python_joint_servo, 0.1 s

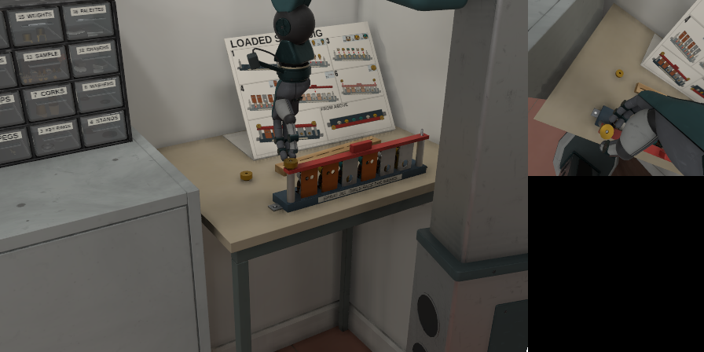R joints -41 68 116 -5 41, 283 237 124, -60 1 -80, 80 -1 -60, 35, tips 15 21 125, 24 72 126, 6 72 125. Torso joints 942. Base. Camera -722 516 551, 89 -20 -42, -23 -97 -2
arm.servo_j([-0.712, 1.195, 2.031, -0.089, 0.724])
arm.gripper.move(0.035)
arm.move_thumb(0.015, 0.021, 0.125)
arm.move_index(0.024, 0.072, 0.126)
arm.move_middle(0.006, 0.072, 0.125)
torso.move(0.942)
base.move(0.000, 0.000, 0.000)

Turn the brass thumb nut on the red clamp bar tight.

arm.servo_j([-0.748, 1.194, 1.987, -0.045, 0.315])
arm.move_thumb(0.015, 0.022, 0.125)
